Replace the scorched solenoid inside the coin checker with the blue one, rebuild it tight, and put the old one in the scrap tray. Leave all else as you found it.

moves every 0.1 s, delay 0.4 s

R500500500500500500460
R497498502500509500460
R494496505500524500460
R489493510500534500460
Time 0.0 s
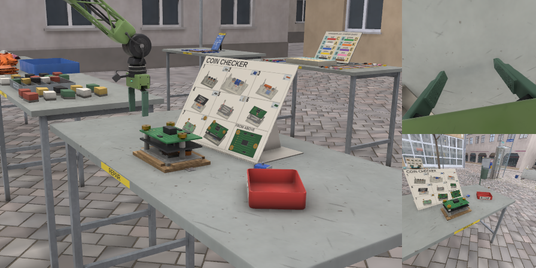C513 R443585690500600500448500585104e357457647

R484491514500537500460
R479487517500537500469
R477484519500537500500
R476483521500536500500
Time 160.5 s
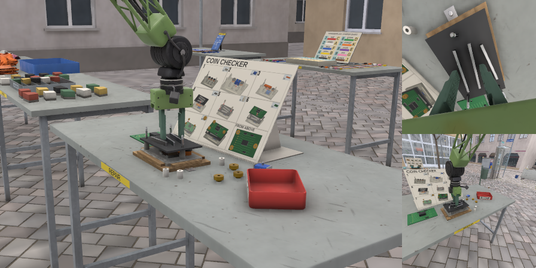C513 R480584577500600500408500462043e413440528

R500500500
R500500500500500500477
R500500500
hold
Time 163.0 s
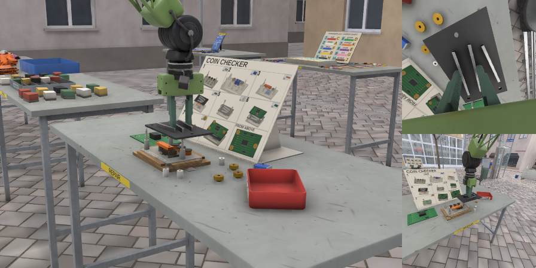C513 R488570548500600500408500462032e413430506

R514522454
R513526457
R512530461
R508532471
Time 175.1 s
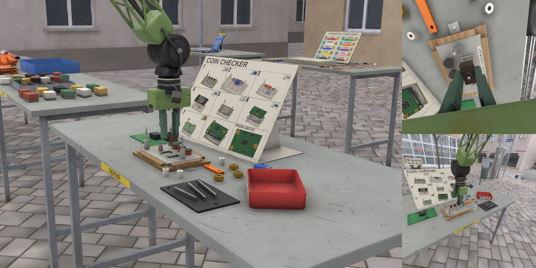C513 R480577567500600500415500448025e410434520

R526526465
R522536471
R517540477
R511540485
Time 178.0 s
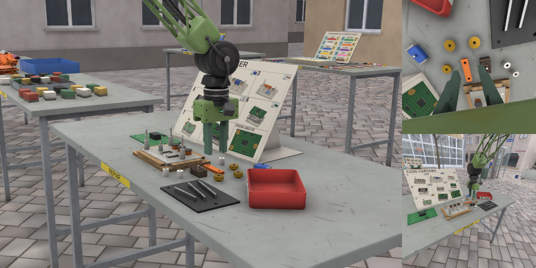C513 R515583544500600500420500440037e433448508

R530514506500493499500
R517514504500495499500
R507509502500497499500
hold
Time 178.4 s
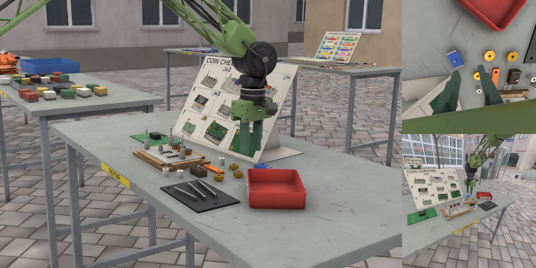C513 R536586548499600500429500429037e445463509

R500500500
hold
R500502500500499500500
R499508500500497500500
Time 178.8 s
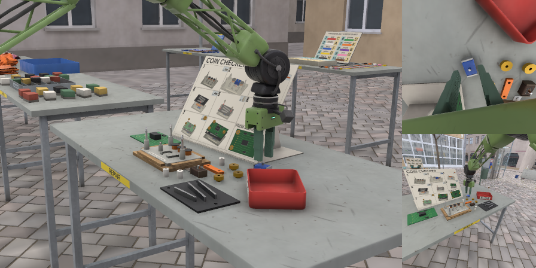C513 R541590549500600500433500426037e449468510

R498514499500495500500
R498515499500496500500
R499511500
R500508500
R500505500
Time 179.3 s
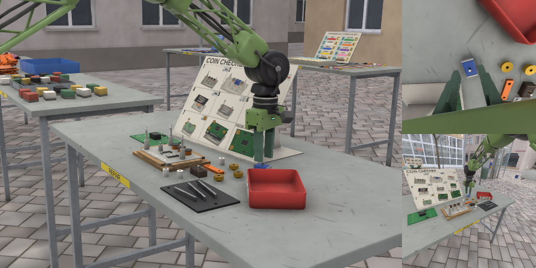C513 R541592549500600500435500424037e449469511

hold
R500501500
hold
hold
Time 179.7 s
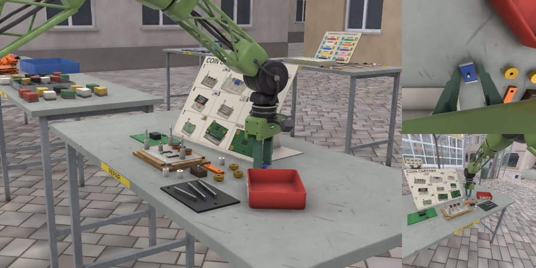C513 R540596549500600500437500422037e450471511

R500499500500500500477
hold
R500500500
hold
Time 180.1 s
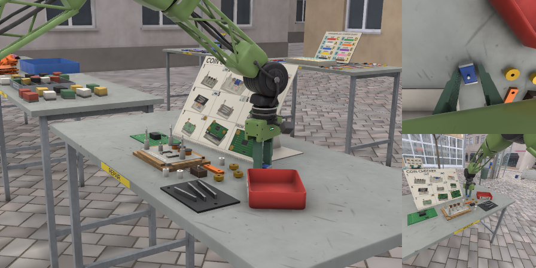C513 R540597549500600500437500422037e450471511

hold
hold
R500500500
R500497500
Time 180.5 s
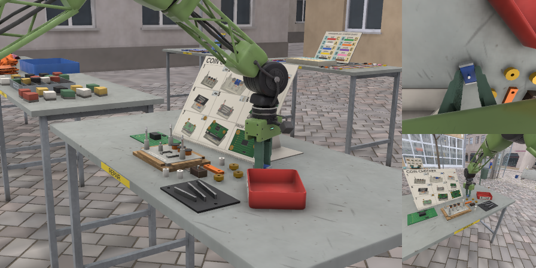C513 R540597549500600500437500422025e450471511

R499491501
R491480503500501500500
R482471506500502500500
R471467509500504500500
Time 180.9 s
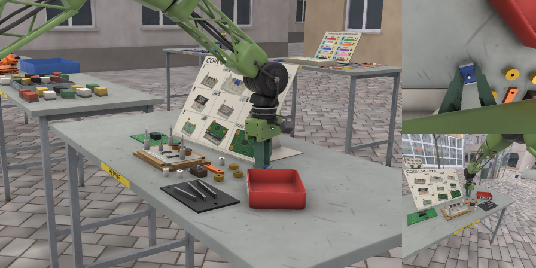C513 R540597549500600500437500422025e450471511

R464469512500505501500
R459471513500506501500
R458474513500506501500
R456478514500506500500
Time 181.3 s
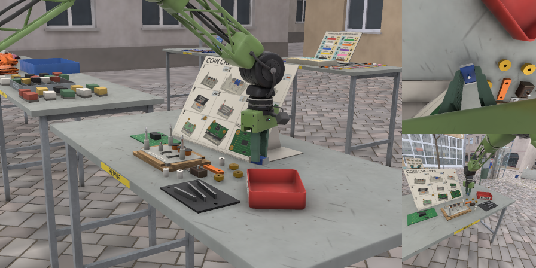C513 R535588550501600500436501424025e443461511

R455481515500506500500
R453485515500506501500
R453489515500505501500
R452496516500505500500
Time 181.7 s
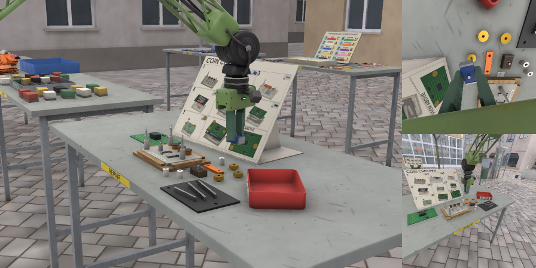C513 R518576556500600500429500429025e430447513

R452502515500506500500
R456514514500506501500
R462525512500506501500
R474533509500506501500
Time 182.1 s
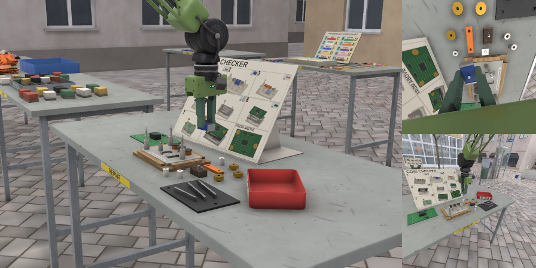C513 R498570563500600500424500435025e417437516

R484534506500505500500
R493529502500504500500
R497520501500503500500
R500509500500502500500
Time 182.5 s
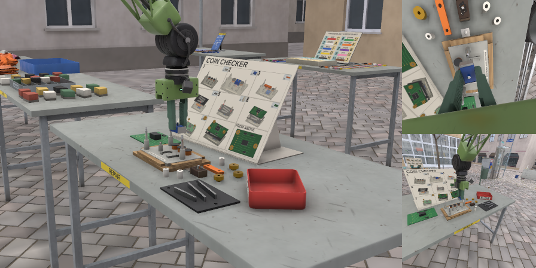C513 R481578569500600500418500443025e412436522

R500503500
hold
hold
R500502500
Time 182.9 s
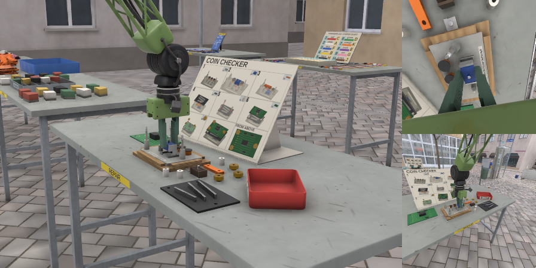C513 R478589570500600500415500447025e414440525

R500503500
R500505500
R500505500
R500505500
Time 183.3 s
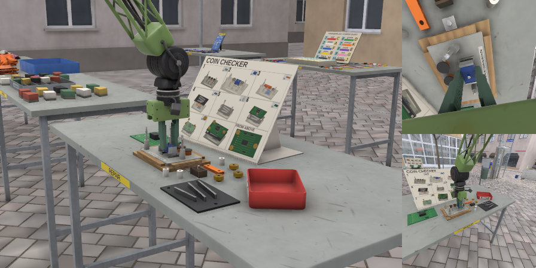C513 R478589570500600500415500448025e415440525

R500504500
hold
R500501500
hold
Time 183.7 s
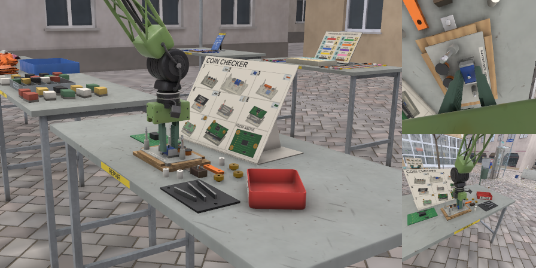C513 R478591570500600500415500448025e415441526

hold
R500501500500500500511
hold
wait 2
R500497500
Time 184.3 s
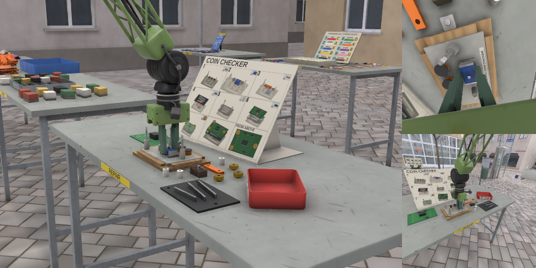C513 R478592570500600500415500448025e416441526

R500493500
R500487500
R500482500
R503475498
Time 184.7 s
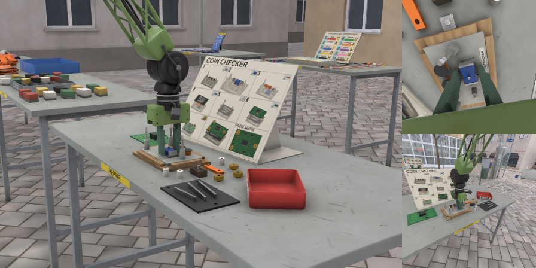C513 R478592570500600500415500448036e416441526

R509469495
R520470488500500500491
R531477481
R539489476
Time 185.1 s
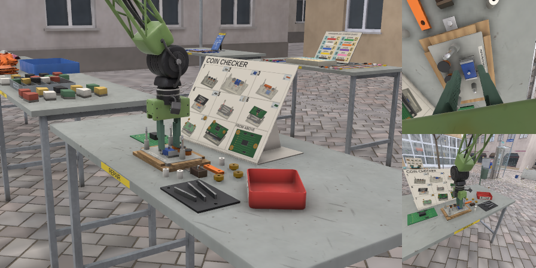C513 R478586570500600500415500448036e413437523

R542502474
R540515476
R536526479500500500500
R528533483
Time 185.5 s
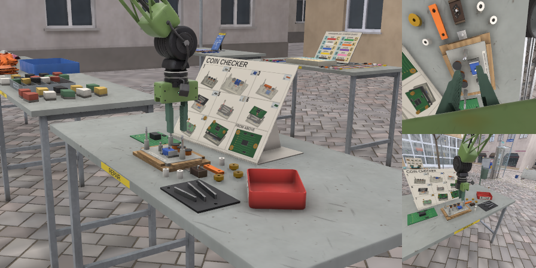C513 R488575564500600500415500448027e415436516

R519536488
R510533494
R504524498
R501514499
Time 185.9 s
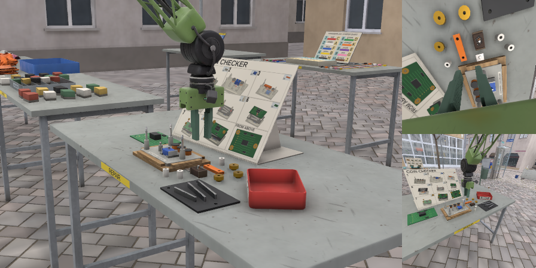C513 R503582554500600500415500447027e427445513

R500506499
hold
hold
hold
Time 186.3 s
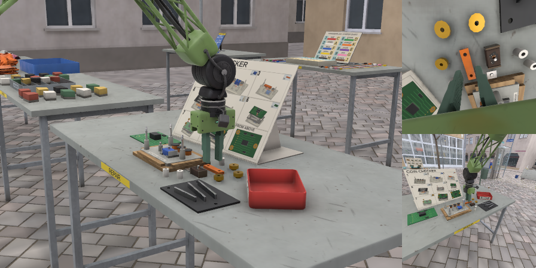C513 R507594551500600500415500448027e433451514

R500505501
R499510501
R500510500
R500506500
hold
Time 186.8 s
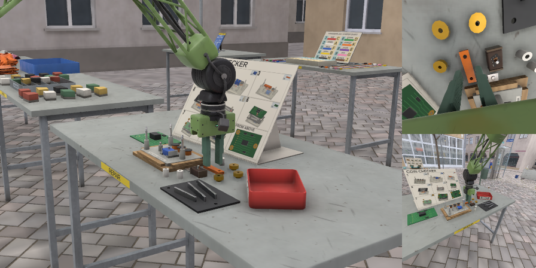C513 R508595551500600500415500448027e434452514

hold
hold
R500500500500500500482
hold
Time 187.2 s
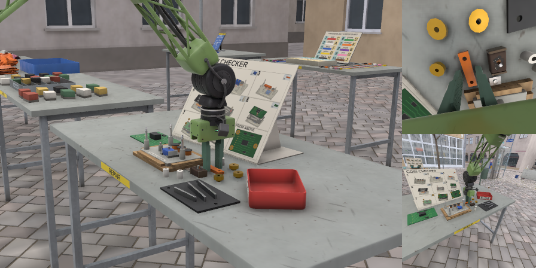C513 R507599551500600500415500448027e435453515

hold
hold
hold
hold
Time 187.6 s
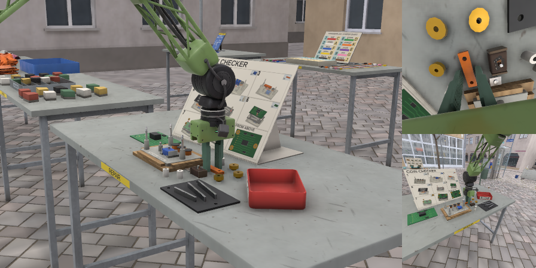C513 R507599551500600500415500448018e435453515

hold
R500496500
R500490500
R498478501
R494467504
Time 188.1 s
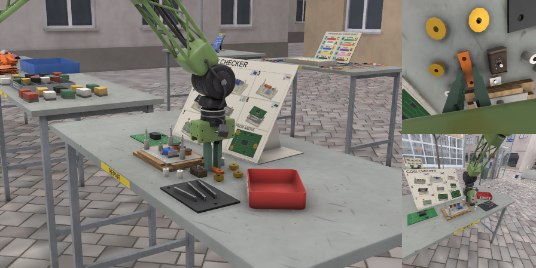C513 R507599551500600500415500448017e435453515

R487461509
R480461514
R473466520
R468473524
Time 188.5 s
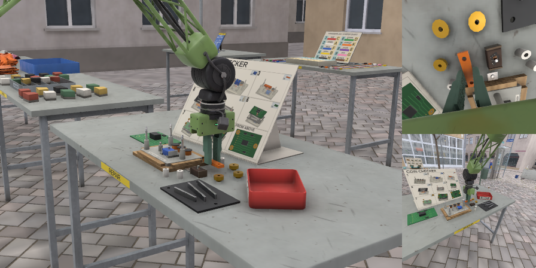C513 R506590552500600500415500448017e431448513

R464483527
R461492528
R461502528
R463511527
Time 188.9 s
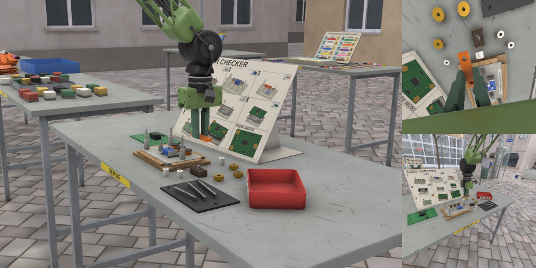C513 R496576560501600500415501448017e419438515

R470520522
R478524516
R488523509
R495518504
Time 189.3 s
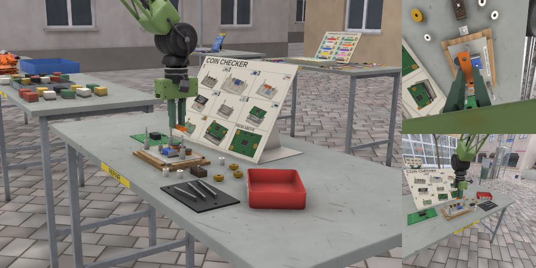C513 R480576572501600500415500448017e410435522

R499509501
hold
hold
R500502500
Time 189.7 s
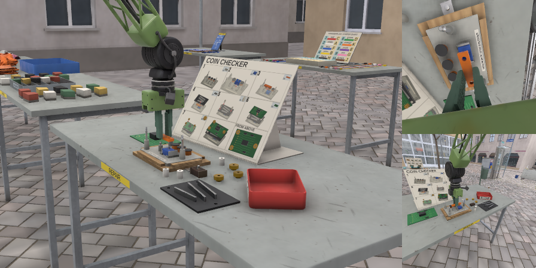C513 R474585577500600500415500448017e410438528

R501504500
R501506500
R500506500
R500506500
R500504500
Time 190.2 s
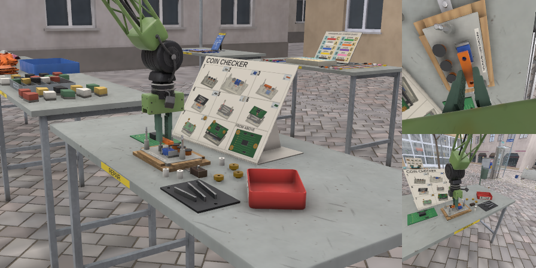C513 R474586577500600500415500448017e411439528

R500503500
R500503500
hold
hold
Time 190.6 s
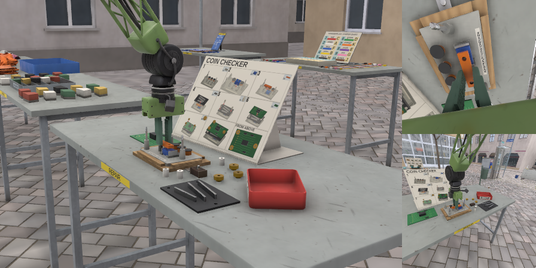C513 R474589577500600500415500448017e412440529

R500501500500500500510
R500501500500500500508
hold
hold
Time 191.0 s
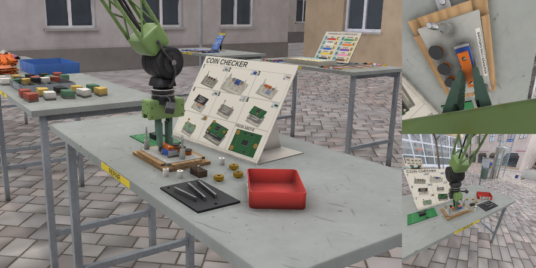C513 R474589577500600500415500448017e412441529

R500499501
R500497501
R500493500
R500489499
R500485498
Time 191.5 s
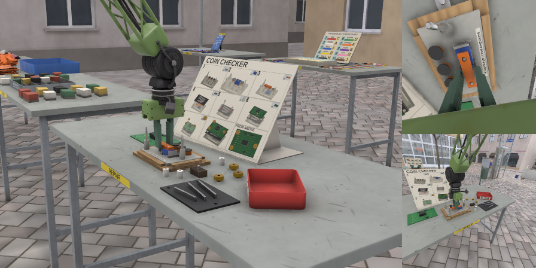C513 R474590577500600500415500448025e412441529

R503478492
R507472483500501500518
R512474470500502500500
R515482459500503500500
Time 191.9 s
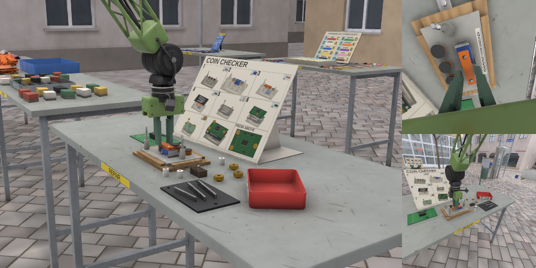C513 R474586577500600500415500448025e410438528

R518490454500503500500
R518494453500503500500
R519500453
R519502452500502500500
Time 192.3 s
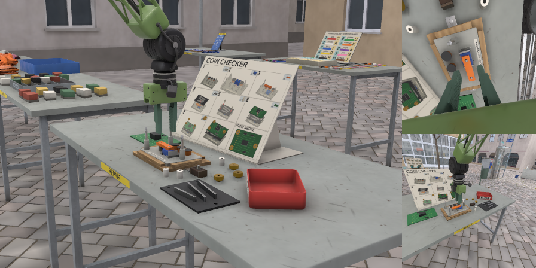C513 R477576567500600500414500449043e409432518

R518505452499503500500
R518507452499503500500
R518511453500503500500
R518513454500503500500
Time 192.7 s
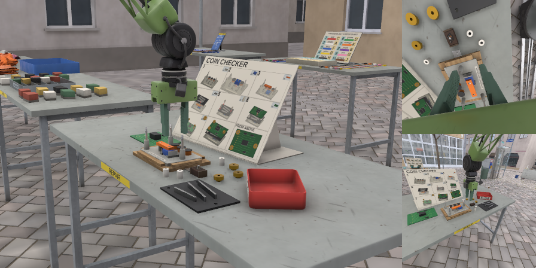C513 R485574547500600501412501452043e413430506

R517516455500503500500
R516519457
R514522462499502500500
R512524471499503500500
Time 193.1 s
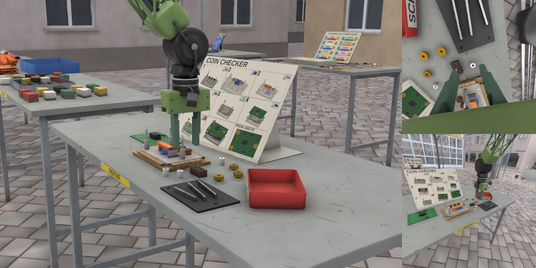C513 R492578527500600501410500456043e419431495

R508521482
R503517491500502500500
R501509498
R501503499
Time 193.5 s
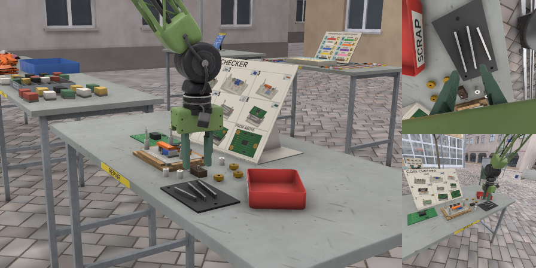C513 R498586510500600500409500460043e428435487

hold
hold
R500506500
R499512500
